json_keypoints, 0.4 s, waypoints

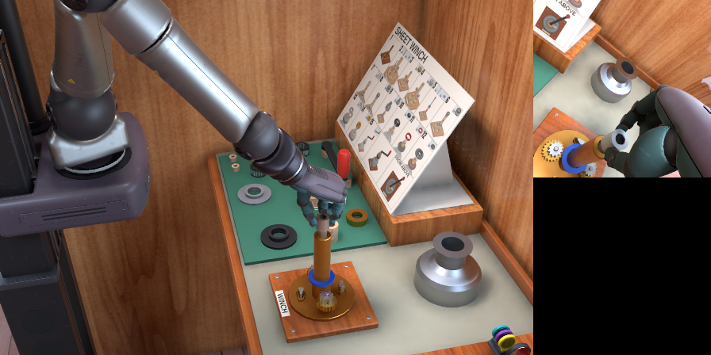R 455 -156 215, 2 0 -100, 100 0 2, 8, tips 18 32 124, 17 64 125, 7 45 63, -10 43 56, -22 42 51. Base. Camera 206 -1041 954, 14 81 -57, 98 -19 -3
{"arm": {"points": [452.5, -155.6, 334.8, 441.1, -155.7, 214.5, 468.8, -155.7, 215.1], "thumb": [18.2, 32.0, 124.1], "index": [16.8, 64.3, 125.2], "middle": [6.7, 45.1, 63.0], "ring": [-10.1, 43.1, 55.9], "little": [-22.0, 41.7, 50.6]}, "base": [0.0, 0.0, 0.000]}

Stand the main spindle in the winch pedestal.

{"arm": {"points": [451.4, -155.8, 319.7, 444.0, -156.2, 199.6, 464.0, -156.2, 200.0], "thumb": [19.5, 52.4, 117.0], "index": [19.0, 44.0, 118.1], "middle": [6.7, 44.3, 62.8], "ring": [-10.2, 43.3, 55.8], "little": [-21.6, 41.7, 50.5]}, "base": [-0.2, -0.1, 0.000]}
